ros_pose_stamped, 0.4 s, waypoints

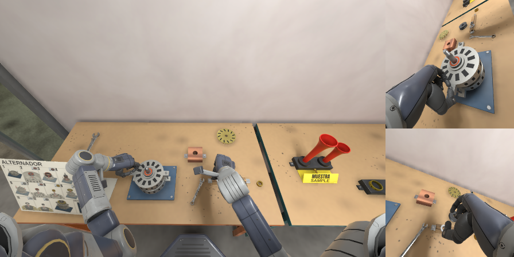R 401 -93 188, 14 17 -98, 96 -27 9, 13, tips 17 27 106, 17 67 108, 7 43 74, -10 40 66, -21 39 60. L 418 291 116, 0 0 -100, -59 81 0, 1, tips 18 -35 106, 18 -58 109, 6 -45 63, -10 -42 57, -22 -41 51. Base. Head 0 50. Camera 110 0 810, 64 0 -77, 0 -100 0
right_pose: {position: {x: 0.4011, y: -0.0925, z: 0.1876}, orientation: {x: -0.789, y: -0.604, z: -0.106, w: 0.027}}
right_gripper: {position: 0.0132}
right_thumb: {thumb_x: 0.0175, thumb_y: 0.0267, thumb_z: 0.1061}
right_index: {index_x: 0.0173, index_y: 0.0667, index_z: 0.1077}
right_middle: {middle_x: 0.0066, middle_y: 0.0431, middle_z: 0.0738}
right_ring: {ring_x: -0.0098, ring_y: 0.0403, ring_z: 0.0659}
right_little: {little_x: -0.0212, little_y: 0.0390, little_z: 0.0596}
left_pose: {position: {x: 0.4183, y: 0.2910, z: 0.1162}, orientation: {x: 0.312, y: -0.950, z: 0.002, w: 0.002}}
left_gripper: {position: 0.0013}
left_thumb: {thumb_x: 0.0185, thumb_y: -0.0352, thumb_z: 0.1063}
left_index: {index_x: 0.0185, index_y: -0.0581, index_z: 0.1089}
left_middle: {middle_x: 0.0064, middle_y: -0.0448, middle_z: 0.0631}
left_ring: {ring_x: -0.0101, ring_y: -0.0419, ring_z: 0.0568}
left_little: {little_x: -0.0218, little_y: -0.0414, little_z: 0.0513}
base: {forward: 0.0000, left: 0.0000, turn_left: 0.000}
head: {pan: 0.001, tilt: 0.871}

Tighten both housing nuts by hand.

right_pose: {position: {x: 0.4018, y: -0.0921, z: 0.1871}, orientation: {x: -0.789, y: -0.604, z: -0.106, w: 0.027}}
right_gripper: {position: 0.0137}
right_thumb: {thumb_x: 0.0174, thumb_y: 0.0267, thumb_z: 0.1061}
right_index: {index_x: 0.0172, index_y: 0.0667, index_z: 0.1077}
right_middle: {middle_x: 0.0066, middle_y: 0.0432, middle_z: 0.0739}
right_ring: {ring_x: -0.0098, ring_y: 0.0403, ring_z: 0.0657}
right_little: {little_x: -0.0212, little_y: 0.0396, little_z: 0.0596}
left_pose: {position: {x: 0.4179, y: 0.2914, z: 0.1156}, orientation: {x: 0.316, y: -0.949, z: 0.001, w: 0.001}}
left_gripper: {position: 0.0081}
left_thumb: {thumb_x: 0.0184, thumb_y: -0.0307, thumb_z: 0.1062}
left_index: {index_x: 0.0181, index_y: -0.0644, index_z: 0.1078}
left_middle: {middle_x: 0.0064, middle_y: -0.0431, middle_z: 0.0705}
left_ring: {ring_x: -0.0101, ring_y: -0.0414, ring_z: 0.0612}
left_little: {little_x: -0.0218, little_y: -0.0404, little_z: 0.0543}
base: {forward: -0.0003, left: -0.0001, turn_left: 0.000}
